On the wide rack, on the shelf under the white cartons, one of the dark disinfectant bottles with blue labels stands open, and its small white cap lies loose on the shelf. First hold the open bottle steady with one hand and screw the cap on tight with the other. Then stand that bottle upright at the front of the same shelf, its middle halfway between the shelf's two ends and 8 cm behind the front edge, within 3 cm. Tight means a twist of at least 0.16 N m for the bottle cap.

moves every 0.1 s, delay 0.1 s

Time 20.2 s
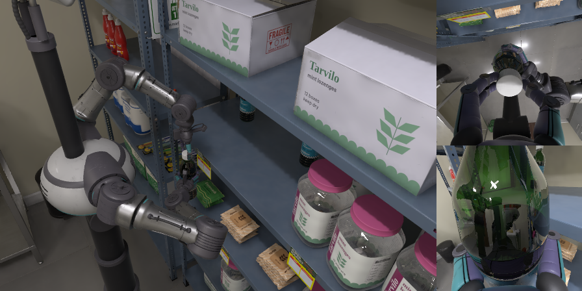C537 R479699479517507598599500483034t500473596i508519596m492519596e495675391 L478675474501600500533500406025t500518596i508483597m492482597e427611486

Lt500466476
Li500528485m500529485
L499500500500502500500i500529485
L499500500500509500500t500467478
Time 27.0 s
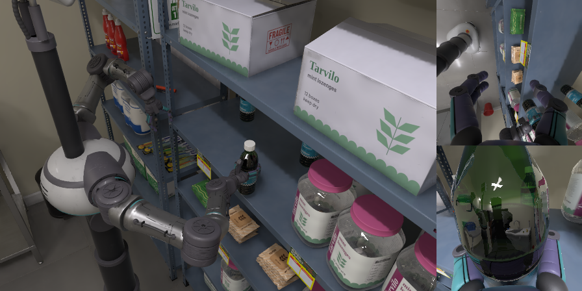C537 R534676462566507575575500434034t500473595i508518596m492519596e493658378 L456663499530595508584469544053t500532596i508468597m492468597e404630534

R535502506499509500500
R526503505500506500500 L499500500
R517504504500504500500
R509506502500503500500
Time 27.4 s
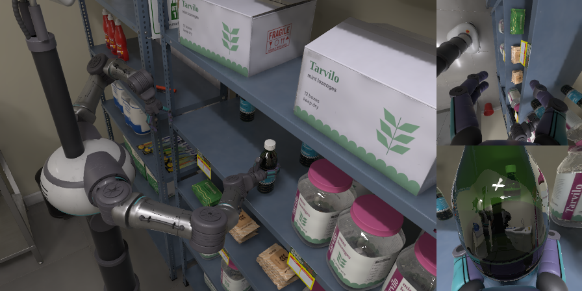C537 R547678464573507568568500427034t500473595i508518596m492519596e496658385 L456663499530595508584470544053t500532596i508468597m492468597e404631534

R504509500
R501509500e500510502
R500507500e500508501
R499503500
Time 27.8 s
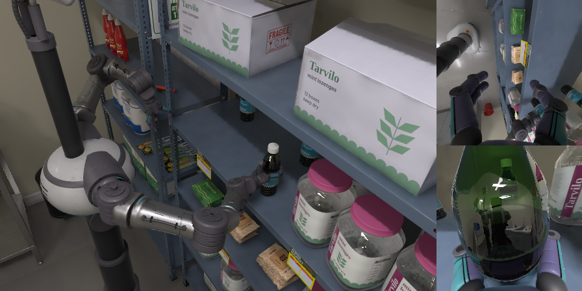C537 R548681464574506567567500426034t500473595i508518596m492519596e496662386 L456663499530595508584470544053t500532596i508468597m492468597e404630534

hold
hold
hold
R499502499t500514498i500486496m500485495
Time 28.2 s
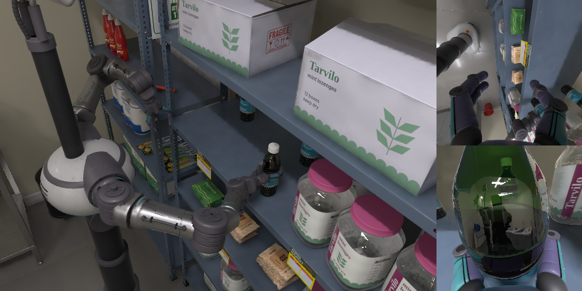C537 R548681464574507567567499426034t500473595i508519596m492519596e497661386 L456663499530595508584470544053t500532596i508468597m492468597e404631534

Rt500501500i500499500m500499500
Rt500499500i500501500m500501500
hold
Rt500501500i500499500m500499500
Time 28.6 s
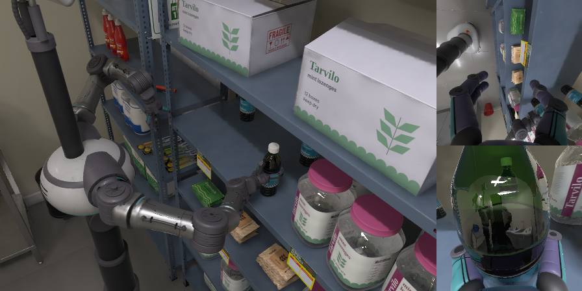C537 R548682464574507567567499426041t500469595i508522597m492522597e497662386 L456663499530595508584470544053t500532596i508468597m492468597e404631534

Ri500499500m500499500
Rt500499501i500503500m500503500
Rt500495501i500511500m500511500
Rt500491500i500516499m500516499
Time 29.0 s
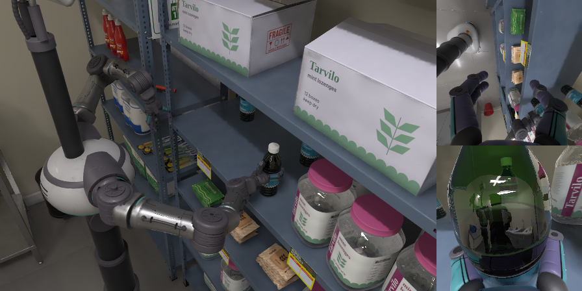C537 R548682464574507567567499426049t500466596i508526597m492526597e497662386 L456663499530595508584470544053t500532596i508468597m492468597e404631534

Rt500487499i500520498m500519498
Rt500485498i500516499m500513499
Rt500488499i500511500m500510500
Rt500492499i500507501m500508501
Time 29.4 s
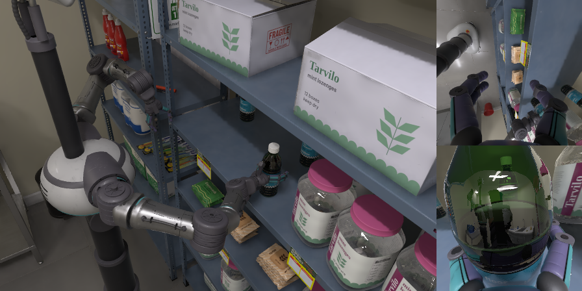C537 R548682464574507567567500426083t500450595i508546596m492544596e496662386 L456663498530595508584470544053t500532596i508468597m492468597e404631534

Rt500498500
Rt500502501
Rt500504502
R498500499t500504502
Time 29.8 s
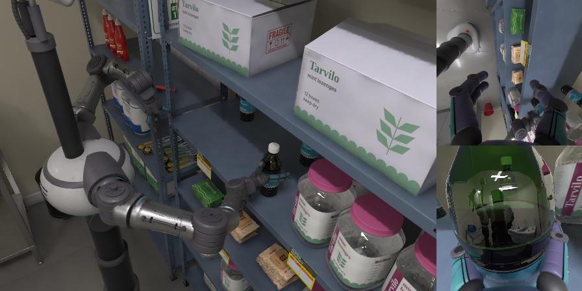C537 R548682464574507567567499426083t500448595i508550597m492550597e496662386 L456663498530595508584469544053t500532596i508468597m492468597e404631534

R495499496t500504502m500499500
R492498492i500499500
R489498489t500500501
R484498485t500499500
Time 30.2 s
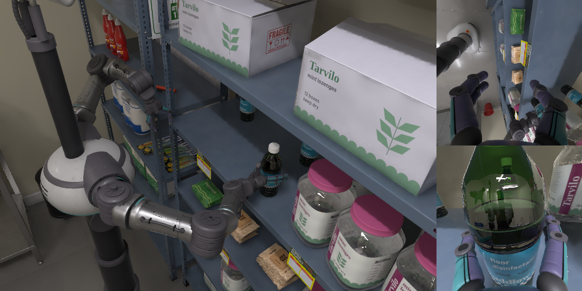C537 R544682461574507567567500426083t500452597i508549597m492549597e495661382 L456663499530595508584470544053t500532596i508468597m492468597e404631534

R480497482
R476496478t500499499
R471495473
R470495472
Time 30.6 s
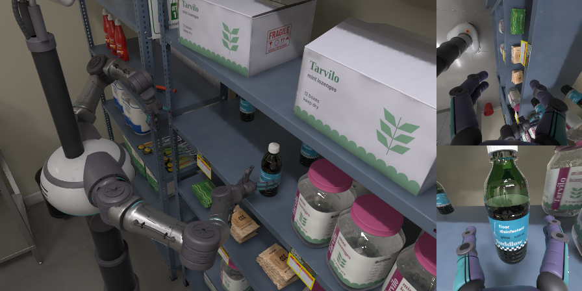C537 R534680451574507567567500426083t500450596i508549597m492549597e489660371 L456663499530595508584470544053t500532596i508468597m492468597e404631534

R474495475
R480496481 L500500500
R487498489
R493499495
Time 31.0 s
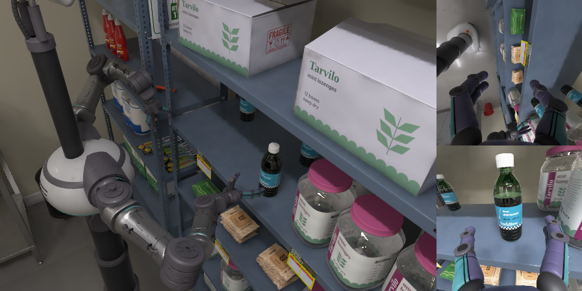C537 R524679443574507567567500426083t500450596i508549597m492549597e482660362 L456663498530595508584469544053t500532596i508468597m492468597e404631534

R498499498
hold
hold
hold
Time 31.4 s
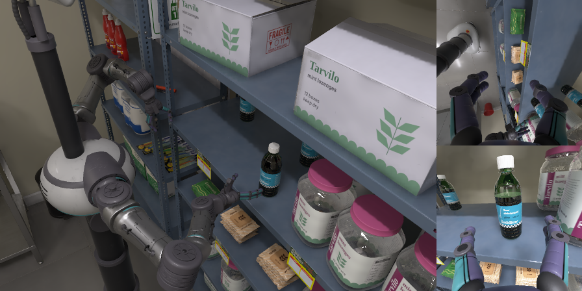C537 R524678443574507567567500426083t500450596i508549597m492549597e481660361 L456663498530595508584470544053t500532596i508468597m492468597e404631534

hold
hold
hold
hold
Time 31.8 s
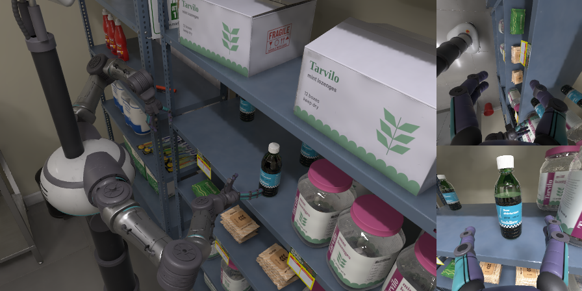C537 R524678443574507567567500426083t500450596i508549597m492549597e481660361 L456663498530595508584470544053t500532596i508468597m492468597e404631534

hold
hold
hold
hold
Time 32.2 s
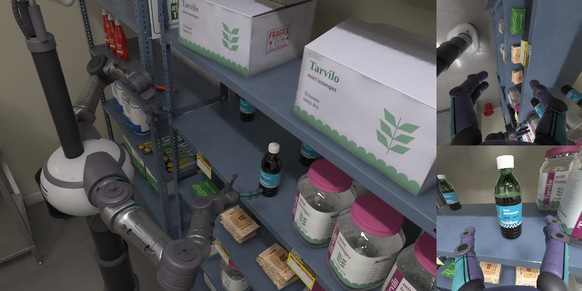C537 R524678443574507567567500426083t500450596i508549597m492549597e481660361 L456663498530595508584470544053t500532596i508468597m492468597e404631534

done
